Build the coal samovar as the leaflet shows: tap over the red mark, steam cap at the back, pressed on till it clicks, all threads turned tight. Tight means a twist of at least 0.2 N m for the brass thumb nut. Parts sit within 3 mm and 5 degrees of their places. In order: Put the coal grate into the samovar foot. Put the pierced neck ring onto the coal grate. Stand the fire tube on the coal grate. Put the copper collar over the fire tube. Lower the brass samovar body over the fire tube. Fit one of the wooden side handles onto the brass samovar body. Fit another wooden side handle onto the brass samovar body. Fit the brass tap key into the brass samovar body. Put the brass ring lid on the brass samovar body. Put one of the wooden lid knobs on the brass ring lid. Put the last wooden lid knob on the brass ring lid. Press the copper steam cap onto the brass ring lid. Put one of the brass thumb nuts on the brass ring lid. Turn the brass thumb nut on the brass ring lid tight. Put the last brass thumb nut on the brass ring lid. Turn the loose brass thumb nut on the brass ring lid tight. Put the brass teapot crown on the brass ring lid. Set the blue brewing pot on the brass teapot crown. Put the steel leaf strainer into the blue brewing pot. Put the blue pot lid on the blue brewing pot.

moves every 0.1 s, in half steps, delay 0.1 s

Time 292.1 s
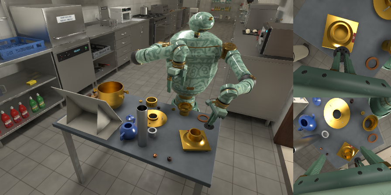C531 R542619468500600500572500569110e487586509 L589661444474597501501499600013e654620493

L424504490
L450516493
L478516496
L494506500498500499500
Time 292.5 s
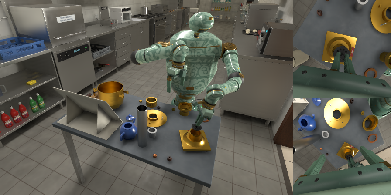C531 R542619468500600500572500569110e487586509 L571663442474596501501499600013e635616493

hold
hold
L502498501
hold
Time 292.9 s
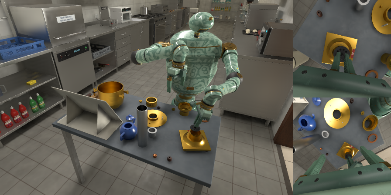C531 R542619468500600500572500569110e487586509 L571663442474597500501500600013e635616493

L502498501
L502498499
hold
hold
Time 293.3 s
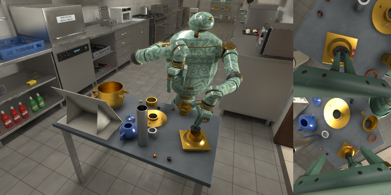C531 R542619468500600500572500569110e487586509 L571663441474597500502500600013e635616493

hold
L502516499
L503534495
L502536494
L501524498
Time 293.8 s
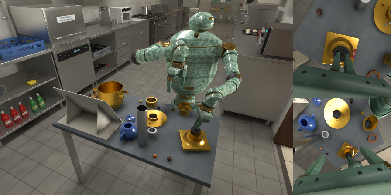C531 R542619468500600500572500569110e487586509 L571668440474597501501500600013e634618494

hold
L501502502
hold
hold
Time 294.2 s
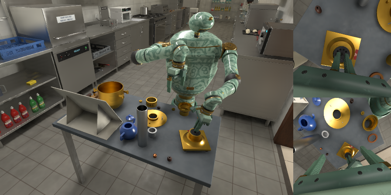C531 R542619468500600500572500569110e487586509 L571670440474597500501500600013e634619494

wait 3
L499498502
hold
hold
L499516502
L499534502
L499536502
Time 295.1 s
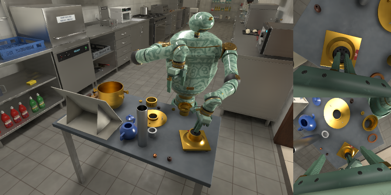C531 R542619468500600500572500569110e487586509 L571674440474597500501500600013e633620495

L499526502
L499514502
hold
hold
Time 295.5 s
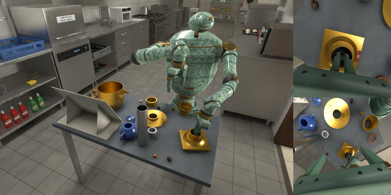C531 R542619468500600500572500569110e487586509 L571678440474597500501500600013e632621496

L499502502500500500510
L499502502500500500508
hold
hold
hold
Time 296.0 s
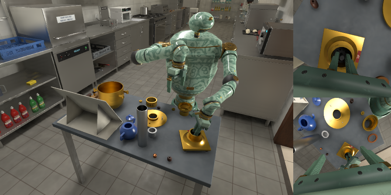C531 R542619468500600500572500569110e487586509 L571678440474597500501500600021e632622496

hold
R492512521503506503500 L500472500
R482526545507514506500 L502446501500496500500
R470540569509522506500 L515430504500482494500
R463550585513528507500 L532428511502464486500
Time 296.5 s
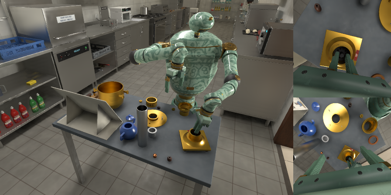C531 R538624476497600504578500562110e481587512 L573669440476597499496500600021e635619494

R460560597514532510500 L560438522505448481500
R459562603516532510500 L588456535506436477500
R459564603516532508500 L604474544511432474500e589474492
R459564603519532507500 L610486547515432475500
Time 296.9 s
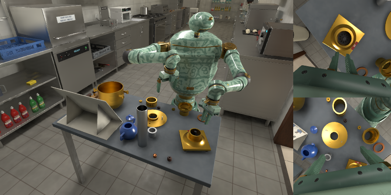C531 R529638497492598515591500542110e470591522 L589659447492600496454500589021e651615492

R461564601519532505500 L609494549518432478500
R461566601519532505500 L609498551520430480500
R461568601519534505500 L608500553523430483500
R462568600518534503500 L608502553525432484500
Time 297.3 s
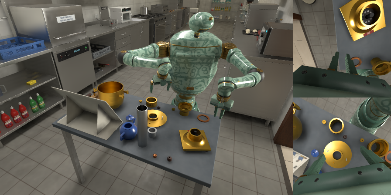C531 R522650516494596528597500522110e462595532 L609659457504600506420500560021e665610492

R464570598518532503500 L604504554526432488500
R466572597518530501500 L602506554527430491500
R468574589518530501500 L602508554528430495500
R471576577516530500500 L600508553530430497500
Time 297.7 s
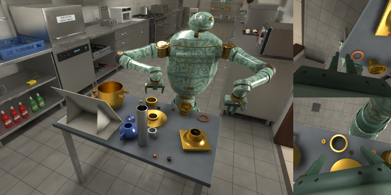C531 R513668539502590543600500495110e453603554 L634660469501596529400499507021e688603500

R481568555513524499500 L596508552529432501500
R489554532509518498500 L591508549526434505500
R495530513504510499500 L576508541521444506500
R499508504 L556506529517458505500
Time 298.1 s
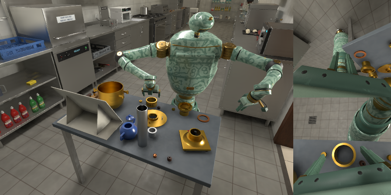C531 R510679547509586549598500482110e452605560 L651662479484589542406499465021e702603510

L529504516510478503500
L511502505504492501500
hold
hold
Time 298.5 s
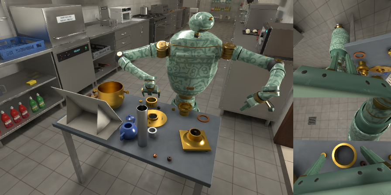C531 R510679547509587549598500481110e452605561 L656662481475586544413500451021e708603517

L499498502
hold
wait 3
R502530501
R504560501
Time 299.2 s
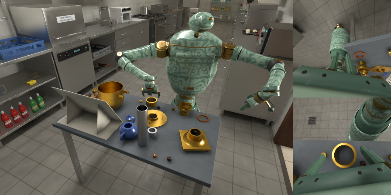C531 R510679547509587549598500481110e452605561 L656662482476586544413500452021e708603517

R502568501
R501558498
R500534500
hold
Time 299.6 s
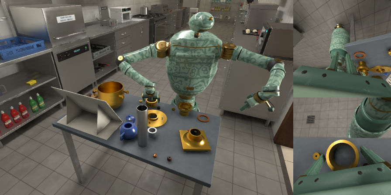C531 R511693547509586550598500481110e454612557 L656662482476586544413500452021e708603517

hold
hold
R500500500500500500460 L500500500
R500500500500500500460
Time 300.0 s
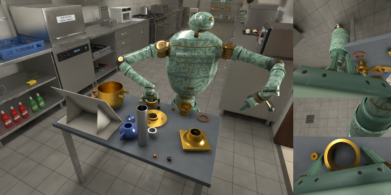C531 R511694547509587549598500481110e454612557 L656662482476586544413500452021e708602517

R502500501500500500460
R502498501500500500460
R500494500500500500490
R502474499500504500490
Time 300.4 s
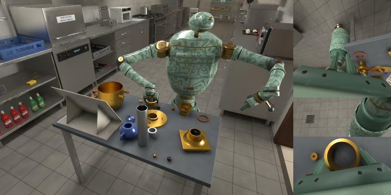C531 R511694547509586549598500481087e454612557 L656662481476586544413500452021e708603517

R506450491500512500490
R523434467500528500500
R541426438500542500500
R555434415500550500500
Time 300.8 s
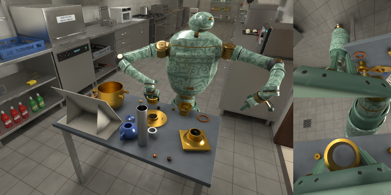C531 R514683542516587547594500467087e453608558 L656662482476586544413500452021e708603517

R563446403501552498500
R565456395501552498500e521498437
R565460393500554500500
R568466392498554499500
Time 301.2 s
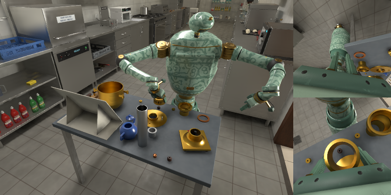C531 R529671518535586536571501430087e457607544 L656662481476586544413500452021e708603517

R568470390498554499500
R567472387498554499500
R565474387498554499500
R565478387498554499500
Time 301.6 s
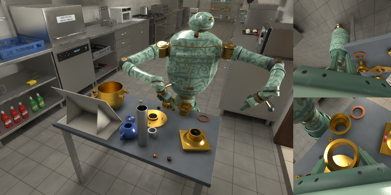C531 R544665494546587520539501408087e465608531 L656662481476586544413500452021e708603517

R565478387498554499500e547494438
R563482386498554499500e551490439
R563484386496554499500
R563488386496554499500
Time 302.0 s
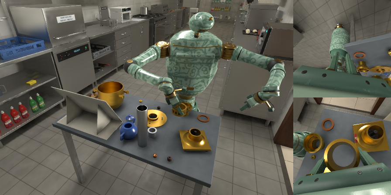C531 R558662470550586501500501400087e476606517 L656662481476586544413500452021e708603517

R561492386498554501500
R558500389498554501500
R554510398498550501500
R539520421496540499500
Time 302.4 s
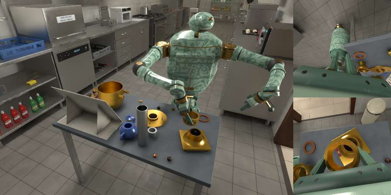C531 R571662447546587482462501407087e493606506 L656662481476586544413500452021e708603517

R524528448496530499500
R510520476498518501500
hold
R498500501
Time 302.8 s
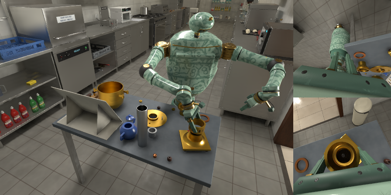C531 R574666440543587475449500414087e499608503 L656662481476586544413500452021e708603517

hold
hold
hold
R501516504499500498500
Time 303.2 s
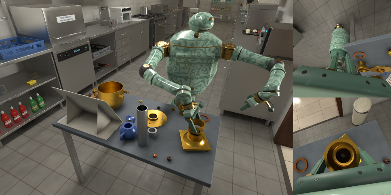C531 R574667440543587475449500414087e499608503 L656662481476586544413500452021e708603517

R500534506
R499536504
R499524502e504508501
R499510502
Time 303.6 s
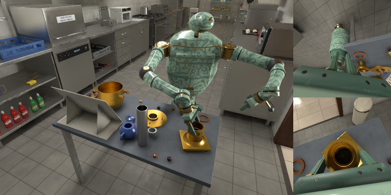C531 R574674440544586475449501414087e500612504 L656662481476586544413500452021e708603517

hold
hold
hold
R500516500
R500532500
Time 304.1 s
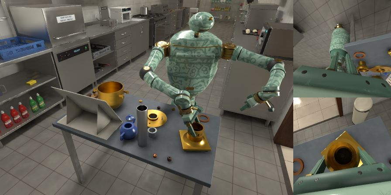C531 R574674440544586474449500414087e500612504 L656662481476586544413500452021e708603517

R499536502
R499526502
R499514502
R499502502
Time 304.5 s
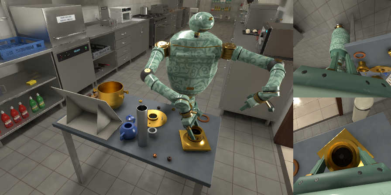C531 R574682440544586475449501414087e501616505 L656662481476586544413500452021e708603517

hold
hold
R499500502500500500515
hold
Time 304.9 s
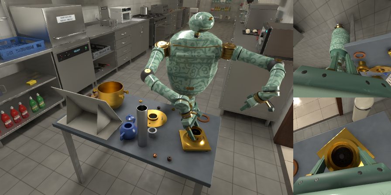C531 R574682440544586475449501414088e501616505 L656662481476586544413500452021e708603517

hold
hold
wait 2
R500472500
R498442499499500502500
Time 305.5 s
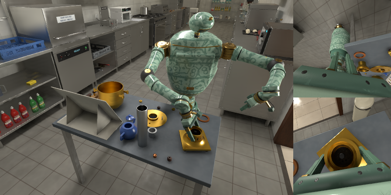C531 R574682440544586475449501414102e501615505 L656662481476586544413500452021e708603517

R492416500501498504500
R481406501504496507500
R454400500507496512500e478430498
R427400502511494515500e472426503
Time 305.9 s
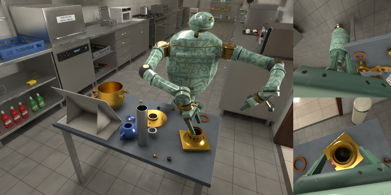C531 R572666440541588476450500413102e498607504 L656662481476586544413500452021e708603517

R405406500510494517500e469432508
R395416499512492518500
R389424498511492520500
R387428497509492519500
